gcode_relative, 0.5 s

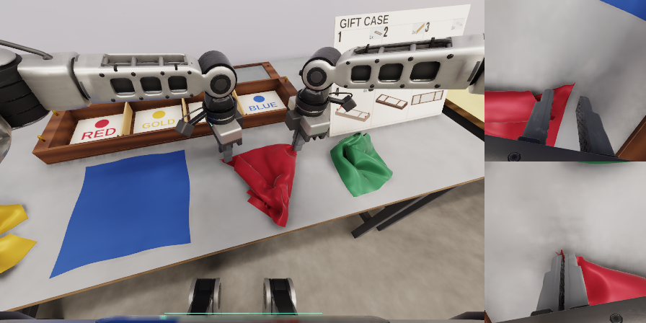R 469 -149 30, 0 0 -100, -97 -26 0, 2. L 438 45 35, 0 0 -100, 90 43 0, 26. Base. Head 0 52. Camera 115 0 413, 61 0 -79, 0 -100 0

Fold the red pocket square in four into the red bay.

T1 G91 G1 X0.0 Y0.0 Z0.0 A0.0 B0.0 C0.0 S1.5
T2 G91 G1 X0.5 Y2.1 Z3.5 A0.3 B0.0 C-20.1 S34.5
